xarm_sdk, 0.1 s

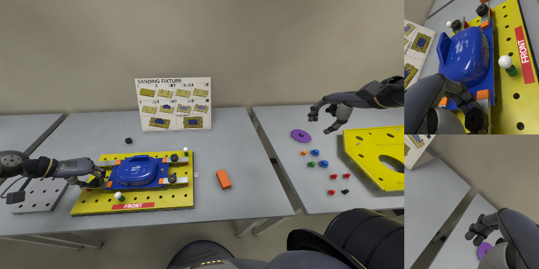R 361 -468 303, 0 0 -100, 100 -9 0, 44, tips 15 17 124, 24 77 125, 6 76 125, -10 40 66, -21 39 60. L 460 333 84, 0 0 -100, -28 96 0, 27, tips 17 -25 124, 24 -68 125, 6 -67 125, -10 -43 56, -22 -42 51. Base. Head -14 46. Camera 128 -18 599, 67 -16 -72, -24 -97 0
right.set_servo_cartesian([361.2, -468.1, 303.1, 180.0, 0.0, 84.8])
right.set_gripper_position(390)
right.move_thumb(14.8, 17.3, 124.4)
right.move_index(23.9, 76.6, 125.2)
right.move_middle(5.8, 76.1, 125.5)
right.move_ring(-9.8, 40.4, 66.0)
right.move_little(-21.0, 38.7, 59.9)
left.set_servo_cartesian([459.9, 332.6, 83.5, -179.8, 0.1, -163.9])
left.set_gripper_position(243)
left.move_thumb(17.0, -25.3, 124.3)
left.move_index(23.9, -68.3, 125.3)
left.move_middle(6.3, -67.1, 124.7)
left.move_ring(-10.1, -43.4, 55.7)
left.move_little(-21.9, -41.8, 50.6)
base.move(0.0, 0.0, 0.0)
head.move(-13.7, 46.1)

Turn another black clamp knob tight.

right.set_servo_cartesian([361.2, -468.6, 302.9, 180.0, 0.0, 84.8])
right.set_gripper_position(388)
right.move_thumb(14.5, 16.7, 124.4)
right.move_index(23.9, 77.0, 125.2)
right.move_middle(5.8, 76.8, 125.4)
right.move_ring(-9.9, 39.8, 65.3)
right.move_little(-20.7, 38.6, 59.9)
left.set_servo_cartesian([459.4, 331.7, 83.5, -180.0, -0.3, -173.0])
left.set_gripper_position(109)
left.move_thumb(14.1, -58.2, 111.3)
left.move_index(21.6, -51.5, 120.4)
left.move_middle(5.5, -54.1, 119.2)
left.move_ring(-10.2, -43.1, 55.6)
left.move_little(-21.2, -41.0, 51.2)
base.move(0.1, 0.0, 0.0)
head.move(-13.6, 46.1)
